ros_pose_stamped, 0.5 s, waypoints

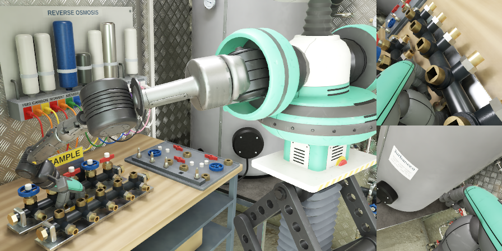R 263 -356 486, -1 0 -100, 88 -48 -1, 96, tips 15 -12 123, 21 106 124, 4 106 125, -13 107 122, -28 104 102. L 391 512 29, 8 6 -99, -30 95 4, 13, tips 15 -26 124, 15 -64 125, 6 -44 74, -10 -40 66, -21 -39 60. Base. Camera -505 753 597, 77 -56 -32, -58 -81 1
right_pose: {position: {x: 0.2633, y: -0.3557, z: 0.4859}, orientation: {x: -0.859, y: -0.512, z: 0.003, w: 0.004}}
right_gripper: {position: 0.0960}
right_thumb: {thumb_x: 0.0150, thumb_y: -0.0120, thumb_z: 0.1231}
right_index: {index_x: 0.0211, index_y: 0.1057, index_z: 0.1242}
right_middle: {middle_x: 0.0040, middle_y: 0.1063, middle_z: 0.1253}
right_ring: {ring_x: -0.0125, ring_y: 0.1067, ring_z: 0.1216}
right_little: {little_x: -0.0282, little_y: 0.1044, little_z: 0.1022}
left_pose: {position: {x: 0.3913, y: 0.5123, z: 0.0285}, orientation: {x: -0.152, y: 0.987, z: 0.025, w: 0.044}}
left_gripper: {position: 0.0130}
left_thumb: {thumb_x: 0.0147, thumb_y: -0.0260, thumb_z: 0.1242}
left_index: {index_x: 0.0152, index_y: -0.0644, index_z: 0.1252}
left_middle: {middle_x: 0.0061, middle_y: -0.0436, middle_z: 0.0743}
left_ring: {ring_x: -0.0095, ring_y: -0.0399, ring_z: 0.0662}
left_little: {little_x: -0.0213, little_y: -0.0389, little_z: 0.0595}
base: {forward: 0.0000, left: 0.0000, turn_left: 0.000}

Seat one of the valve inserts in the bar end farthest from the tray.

right_pose: {position: {x: 0.2644, y: -0.3548, z: 0.4860}, orientation: {x: -0.859, y: -0.512, z: 0.004, w: 0.004}}
left_pose: {position: {x: 0.3920, y: 0.5150, z: 0.0300}, orientation: {x: -0.214, y: 0.976, z: 0.031, w: -0.004}}
left_gripper: {position: 0.0167}
left_thumb: {thumb_x: 0.0145, thumb_y: -0.0266, thumb_z: 0.1240}
left_index: {index_x: 0.0142, index_y: -0.0714, index_z: 0.1262}
left_middle: {middle_x: 0.0060, middle_y: -0.0436, middle_z: 0.0745}
left_ring: {ring_x: -0.0095, ring_y: -0.0399, ring_z: 0.0663}
left_little: {little_x: -0.0210, little_y: -0.0390, little_z: 0.0591}
base: {forward: 0.0000, left: -0.0001, turn_left: 0.000}
